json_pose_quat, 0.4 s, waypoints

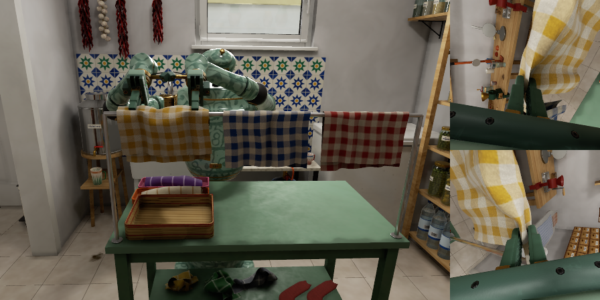R 685 -250 429, 84 -1 -54, 54 0 84, 11. L 682 -71 432, 85 1 -53, -53 0 -85, 6. Base. Camera 1602 -26 596, -95 5 -30, 4 100 2
{"right": {"position": [0.685, -0.250, 0.429], "rotation": [0.343, 0.621, 0.620, 0.337], "gripper": 0.011}, "left": {"position": [0.682, -0.071, 0.432], "rotation": [0.345, -0.621, 0.617, -0.338], "gripper": 0.006}, "base": [0.000, 0.000, 0.000]}

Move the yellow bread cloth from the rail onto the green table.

{"right": {"position": [0.679, -0.250, 0.433], "rotation": [0.342, 0.621, 0.620, 0.336], "gripper": 0.006}, "left": {"position": [0.676, -0.071, 0.436], "rotation": [0.345, -0.622, 0.617, -0.338], "gripper": 0.001}}
